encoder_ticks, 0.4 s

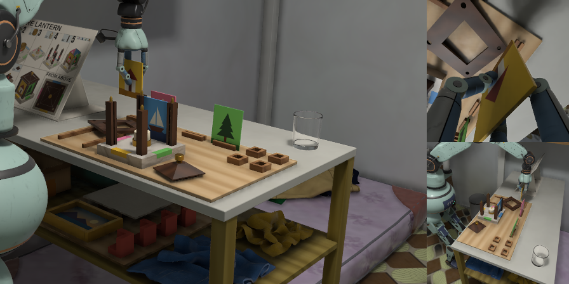R joints -20 46 66 -3 60 22, 579 221 922, 0 0 -100, 100 -1 0, 0, tips 0 -8 146, 5 5 145, -4 5 146. Torso joints 274. Base. Camera -636 -1018 1298, 76 58 -30, 62 -78 4
1816,2570,2803,2014,2730,2304,0,0,-8,146,5,5,145,-4,5,146,274,0,0,2048

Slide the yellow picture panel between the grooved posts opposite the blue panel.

1809,2382,3101,2009,2625,2318,43,0,23,123,-28,-16,110,29,-16,109,274,0,0,2048
